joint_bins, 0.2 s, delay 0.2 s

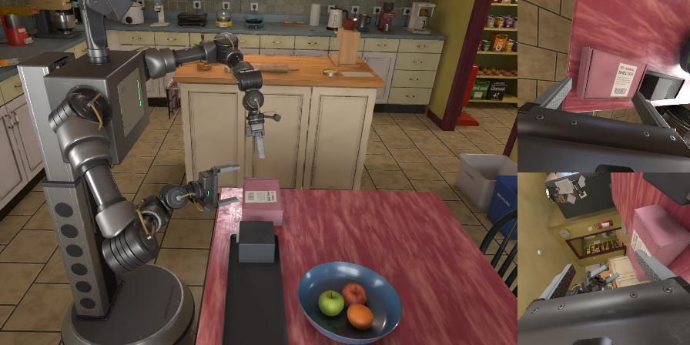R joints 42 44 -104 132 61 -29 -69, 476 -117 183, 85 53 -7, -5 -5 -100, 110. L joints 101 32 -113 105 -44 1 -14, 561 128 171, 19 -41 -89, 2 -91 42, 110. Torso joints 715. Base. Camera 553 -1214 832, 0 88 -48, 100 2 3

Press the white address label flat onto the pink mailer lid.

done
